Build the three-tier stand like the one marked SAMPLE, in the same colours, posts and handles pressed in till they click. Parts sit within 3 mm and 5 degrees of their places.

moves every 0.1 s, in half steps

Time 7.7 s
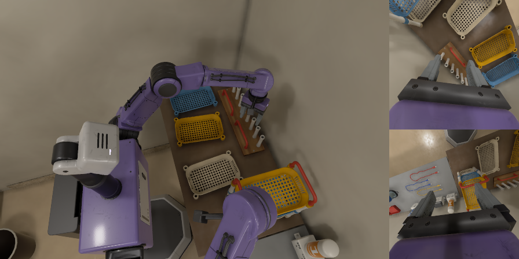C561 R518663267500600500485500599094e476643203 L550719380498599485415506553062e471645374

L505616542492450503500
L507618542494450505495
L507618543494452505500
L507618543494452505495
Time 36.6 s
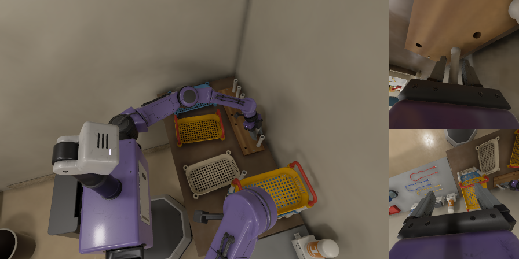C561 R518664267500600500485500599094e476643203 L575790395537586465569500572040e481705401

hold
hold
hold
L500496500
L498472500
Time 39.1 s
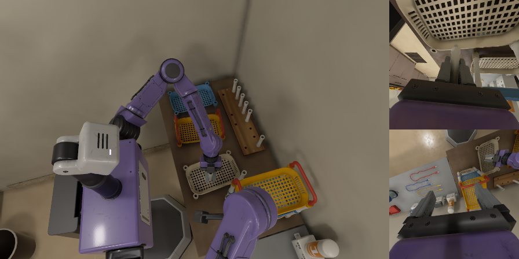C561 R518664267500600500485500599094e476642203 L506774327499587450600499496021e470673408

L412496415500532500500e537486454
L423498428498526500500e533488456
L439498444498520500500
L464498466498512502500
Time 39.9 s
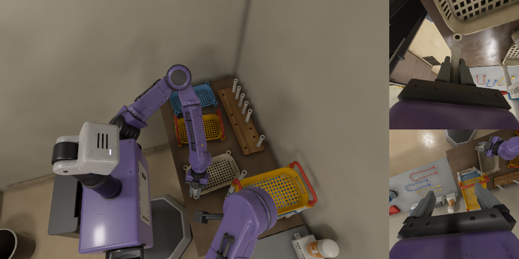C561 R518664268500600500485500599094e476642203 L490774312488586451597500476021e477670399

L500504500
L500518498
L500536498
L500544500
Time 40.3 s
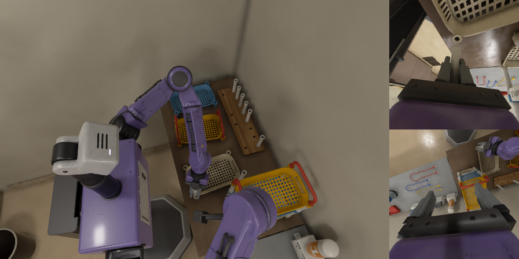C561 R518663267500600500485500599094e476642203 L490776312488587451597500476021e478672397

L500542500
L500536502
L500532500
L498532498
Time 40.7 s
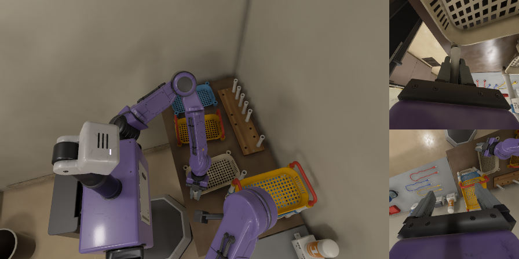C561 R518664267500600500485500599094e476642203 L490784312488587451597500476021e482675395

L500530496
L500526498
hold
hold
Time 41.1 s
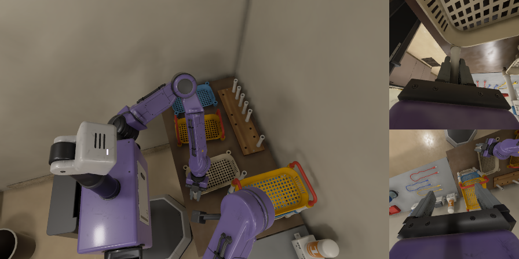C561 R517663267500600500485500599094e476642203 L490785311489586451597499476021e482676394

L500522500
L500508502
L498492504
L500488504
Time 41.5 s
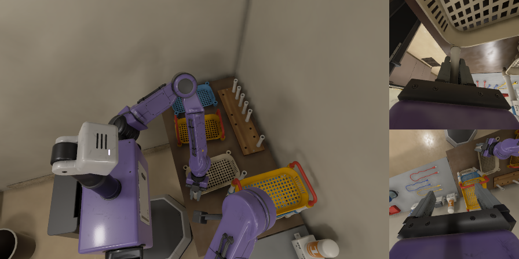C561 R517664267500600500485500599094e476643203 L490785312489586451597499476021e482676394

L500488502
hold
hold
L500498500502500498500
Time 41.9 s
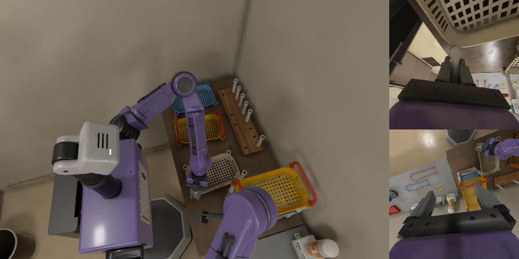C561 R518663267500600500485500599094e476642203 L490783312488586451597500476021e481675395

hold
hold
hold
L500508500
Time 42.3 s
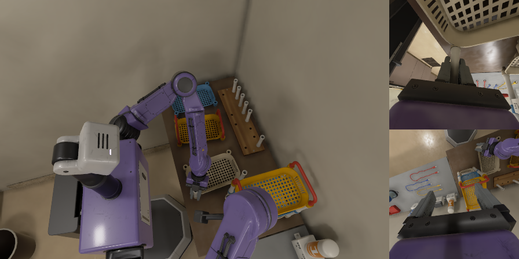C561 R518664267500600500485500599094e476642203 L490783312488587451597500476021e481675394

L500514500500500500519
hold
hold
L500502500
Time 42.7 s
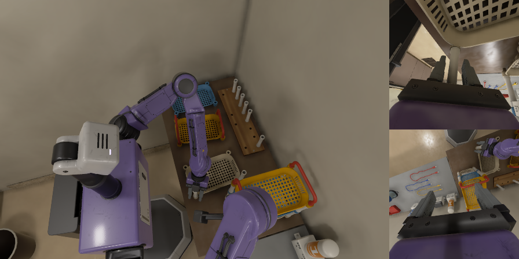C561 R518663267500600500485500599094e476642203 L490785312488587451597500476040e482676394

L498496500
L498472500
L500440502
L502406504
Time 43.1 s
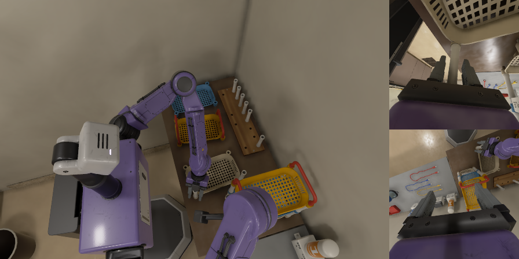C561 R518664267500600500485500599094e476642203 L490781312488587452597500476040e480673395

L503388512500496500500e435452552
L511398541498488498500
L522422574496478498500
L541456598492468497500
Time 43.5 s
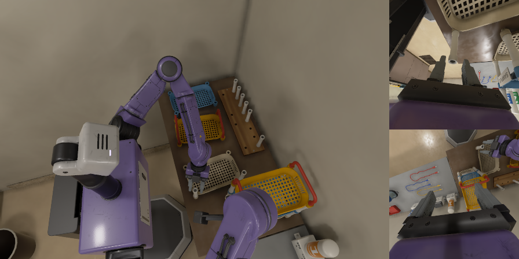C561 R518664267500600500485500599094e476643203 L492763318493586450598498483040e466666407

L560482606490462497500
L582498601490456497500
L599506593490454497500
L610506586492454497500
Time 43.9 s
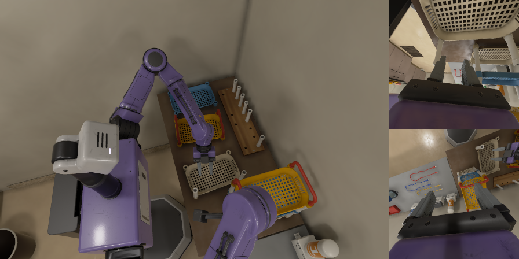C561 R517663268500600500485500599094e476643203 L505761336508583444600496508040e452671419

L616508581492454497500
L618506579491454495500
L618506579491454495500e509528505
L618506579491452495500
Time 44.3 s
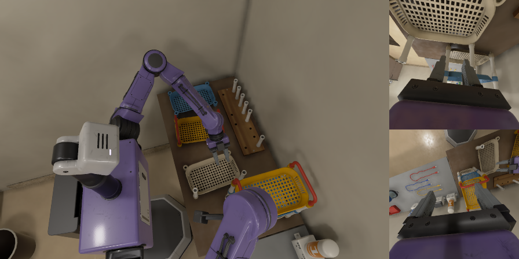C561 R518663267500600500485500599094e476643203 L525762350525579444594495535040e451676421

L618506579491452495500
L618506579491452495500
L618506579491454495500
L618506579491454495500
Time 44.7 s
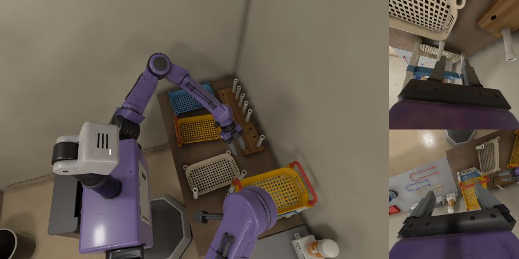C561 R518663267500600500485500599094e475643203 L546763364542576449580496560040e456680420

L618504579491454495500
L616504579491454495500
L610506578491454495500
L594504566491460495500
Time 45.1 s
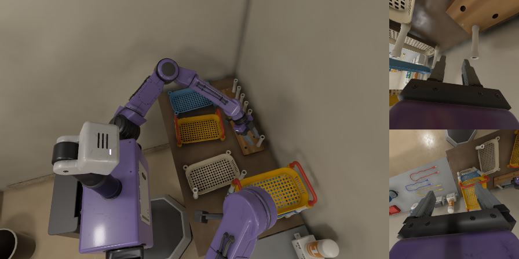C561 R518663268500600500485500599094e475643203 L566763378556572459561498580040e463684417

L572504550493468495500
L544502529
L520502514
hold
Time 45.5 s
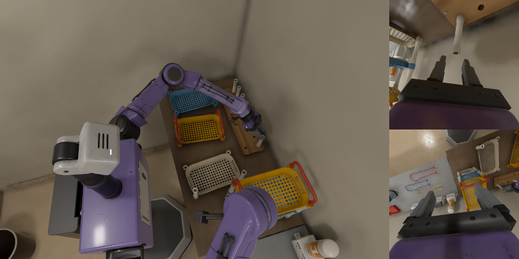C561 R518664267500600500485500599094e475643203 L576764384563569465549500587040e468686414

hold
L500500500
L502504500
L508524497
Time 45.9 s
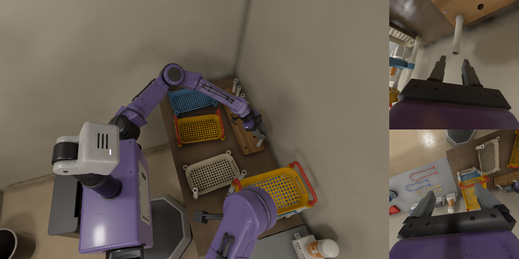C561 R518663267500600500485500599094e476643203 L576764384563569465549499587040e468686414

L513550492500498500500
L519578490
L523596487
L521600490
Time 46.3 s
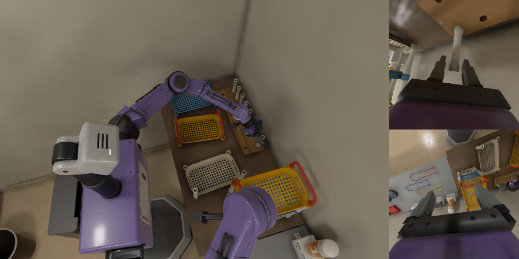C561 R518663267500600500485500599094e475643203 L580778383563569465548500588040e473695411

L515592492
L508572497
L502554498
L500530500
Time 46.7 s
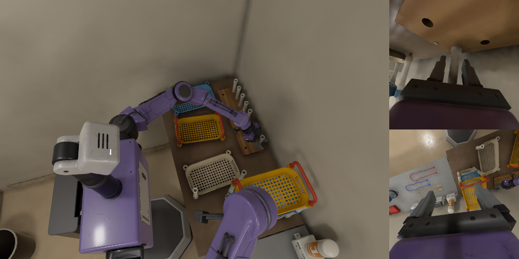C561 R518663268500600500485500599094e476643203 L581790382563569465548500588040e476707407

hold
L500502500500500502500
hold
hold
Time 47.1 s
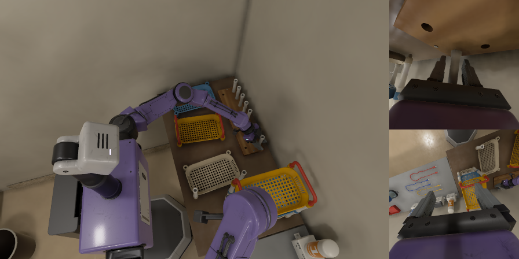C561 R518664267500600500485500599094e476643203 L581791382563570466548500588040e476708407

L500500500500500500460
hold
hold
hold
L498496500
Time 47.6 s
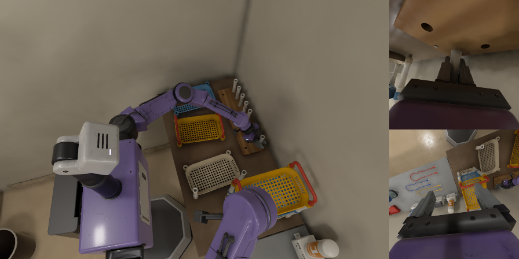C561 R518663267500600500485500599094e476643203 L581791382563570465548500588021e476708407

L498472500
L496444498
L473424489500510500500
L441424477500522500500
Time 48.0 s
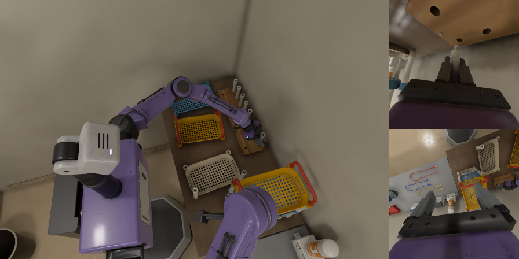C561 R518664267500600500485500599094e476643203 L579782381562570464551500586021e475701409

L408446466500534500500
L386470457498542500500
L374490452498546500500
L372494452498548500500e421506549
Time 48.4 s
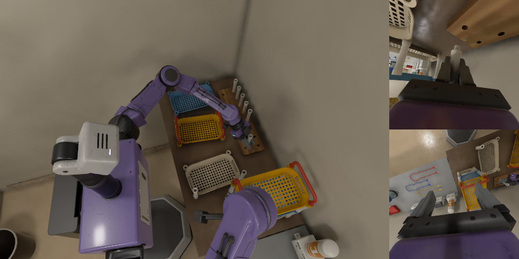C561 R518663268500600500485500599094e476643203 L559776374552569450569500572021e463695419

L372496452500550502500e426508541
L370496452500550502500
L370496450500548500500
L368496453500548500500
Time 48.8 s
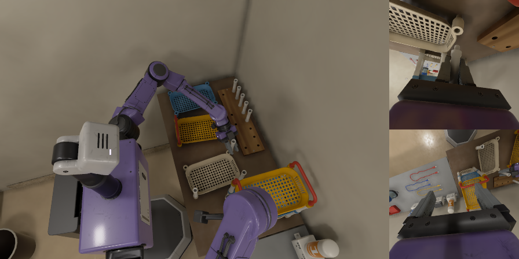C561 R518664267500600500485500599094e476642203 L537776365536570438587499549021e450696425

L368498455500548500500
L368498455500550502500
L366500455498550502500
L366500457498550502500
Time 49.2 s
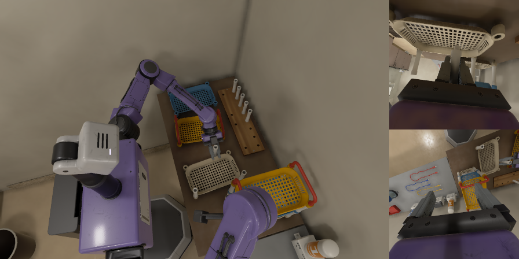C561 R518664268500600500485500599094e476642203 L514775358516570430598500522021e440697429

L366500457500548502500
L368500459500548500500
L370500458500548500500
L375500462500546502500
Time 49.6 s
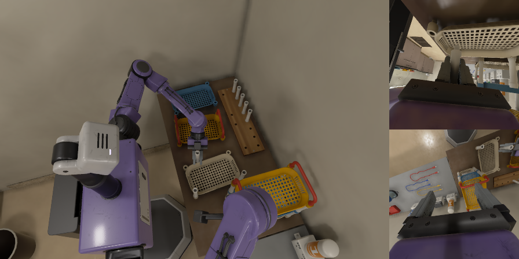C561 R518663267500600500485500599094e476642203 L491775350496570428600499494021e431698430

L392500468500540502500
L417500475500532502500
L448502486
hold
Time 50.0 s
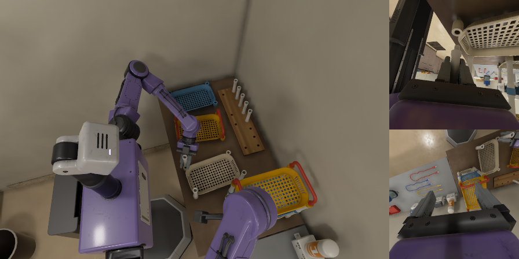C561 R518663267500600500485500599094e476642203 L477775346483570430597500477021e427699430

L494500499500502500500
hold
hold
L498518502
L498536504
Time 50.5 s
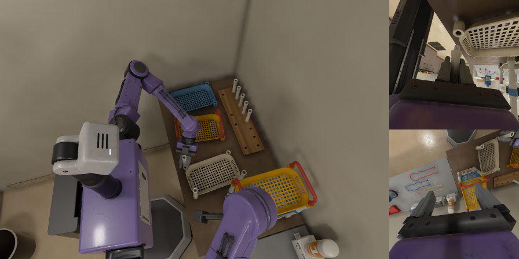C561 R518663267500600500485500599094e476642203 L477777346483570430597500477021e427699430

L498546504
L498542504
L500536502e514506498
L498532500
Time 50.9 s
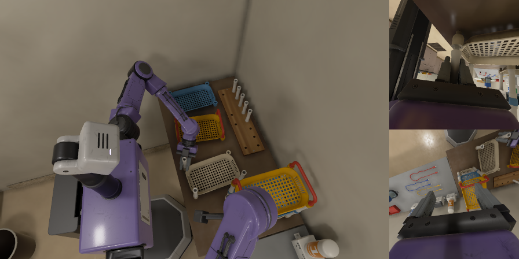C561 R518664268500600500485500599094e476642203 L476784347483570430597500477021e431700430

L500530496
L499530494
L500522496
L498520498498500500500
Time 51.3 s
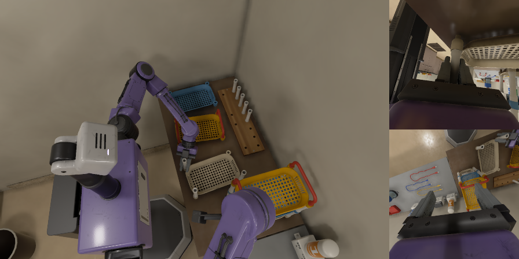C561 R517663267500600500485500599094e476642203 L476786346484569430597499477021e433701430

hold
L500518498
L500504500
L500490502
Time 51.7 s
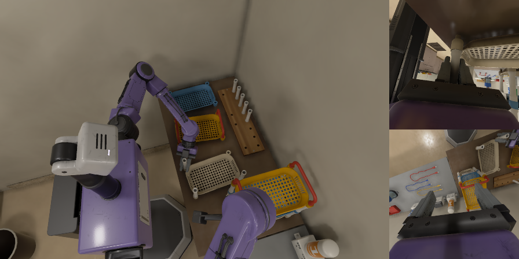C561 R517664267500600500485500599094e476643203 L476786346483569430597500477021e433701430

L500488504
L500488502
hold
hold
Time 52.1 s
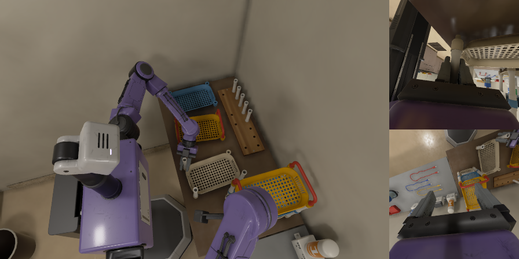C561 R518663267500600500485500599094e475643203 L476785347483569430597501477021e432701430

hold
hold
L500506500
L500510500500500498519
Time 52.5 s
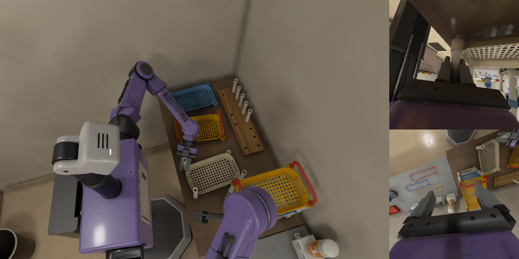C561 R518663268500600500485500599094e475642203 L476785347483569430597501477021e432700430

L500510500
hold
hold
L500496500
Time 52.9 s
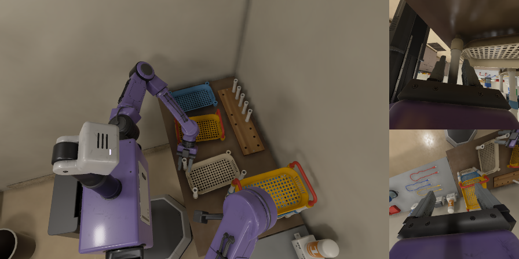C561 R518663267500600500485500599094e476642203 L476786347483569430597500477040e432701430

L500470500
L500436500
L500400502
L503382506500496500500
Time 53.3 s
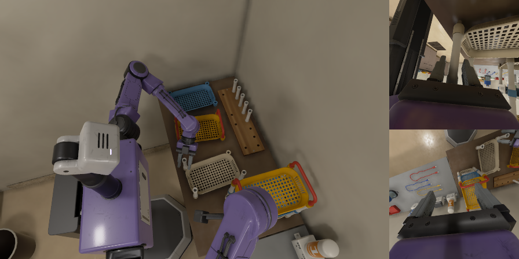C561 R518664268500600500485500599094e476642203 L477777347484569430597500477040e426700430

L521380524502484502500
L542394548502470504500
L567424575505456507500
L583454595505444507500
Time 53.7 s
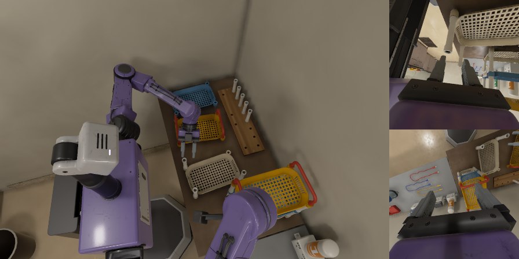C561 R517663267500600500485500599094e476643203 L485757356496571430600502496040e413703430

L593480606505436509500
L595496610507434507500
L595506612507434507500
L595510612507434507500
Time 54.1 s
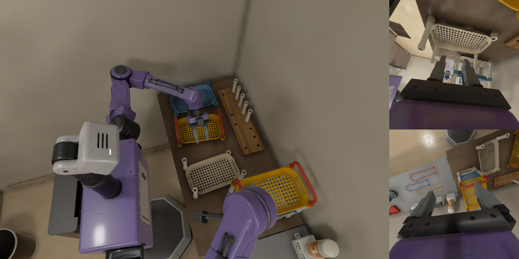C561 R518663268500600500485500599094e476643203 L499756373517573434595506531040e409704429

L593514614507432507500
L594514616509432507500
L594514616509432507500
L594514616509434507500
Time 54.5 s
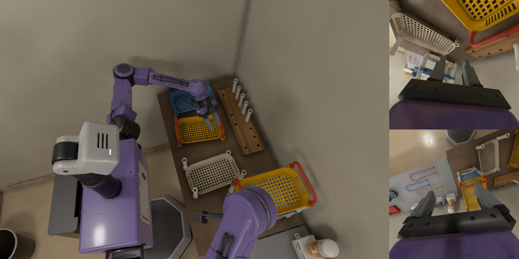C561 R518663268500600500485500599094e476643203 L516758393537577449575508566040e413703430

L592514616509434507500
L592514618509432507500
L590514619509432507500
L588514619509432507500
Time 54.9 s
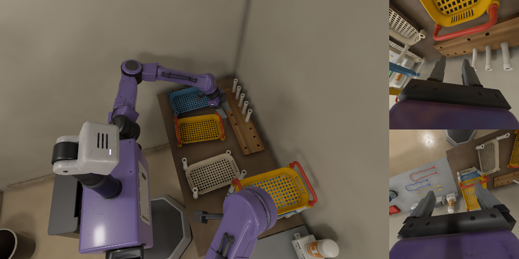C561 R518663267500600500485500599094e476643203 L534761416551582473537508593040e422698430

L588514619509432507500
L586514619509432507500e589474490
L586514617509434507500e599480483
L581512612509436507500e602482474
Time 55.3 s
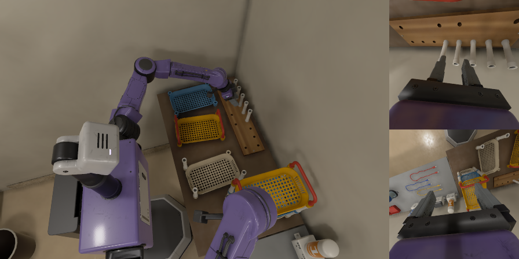C561 R518663267500600500485500599094e476643203 L548763437552585498497504600040e437693429

L569510597509446505500
L555508576508456503500
L533504547506474501500
hold
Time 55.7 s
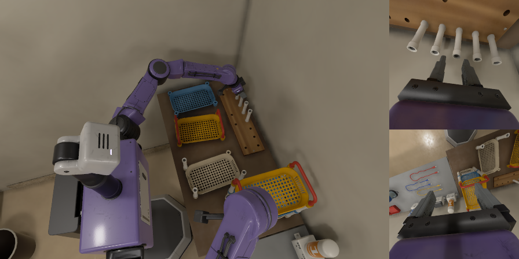C561 R518664267500600500485500599094e475643203 L557765450549586513474501596040e452692424

L503500506502496500500
hold
hold
L506524501
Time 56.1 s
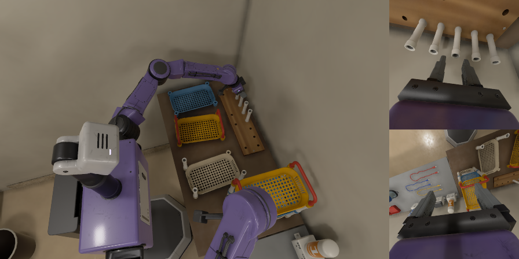C561 R518663268500600500485500599094e475643203 L557765450549586514473500596040e453691424

L510548503
L515576506500500502500
L515590508
L515590506
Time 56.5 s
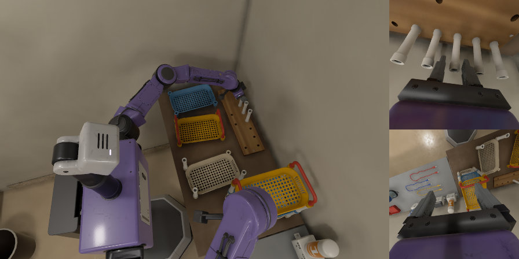C561 R518663267500600500485500599094e475643203 L560778451548587514473500596040e459696421

L511582505500498500500
L504564502
L500548500500500500500
L500526500
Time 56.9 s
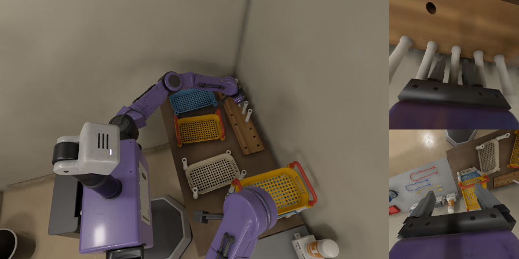C561 R518664267500600500485500599094e475643203 L561789452548587514472500596040e464703418

L500512500500500500460
hold
hold
hold
L500494500
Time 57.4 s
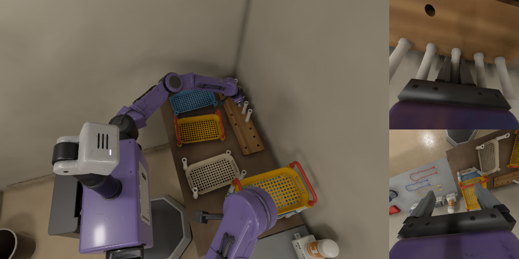C561 R518664267500600500485500599094e475643203 L561790452548587514472500596021e465704417

L500470500
L494442501500504500500e474470519
L469426493500516500500e440458539
L436426485500530500500e405462551
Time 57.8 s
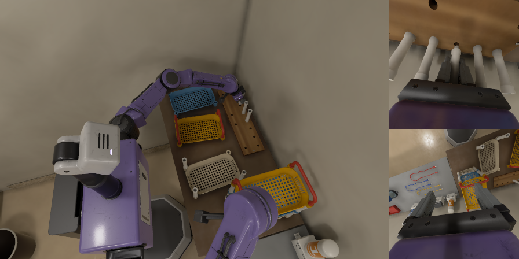C561 R518664267500600500485500599094e475643203 L560782452548587513475500597021e460700420

L403448477500546500500e375474554
L382472471498556500500e363496548
L370492469498562500500e363512536
L367498467498564500500e368520523
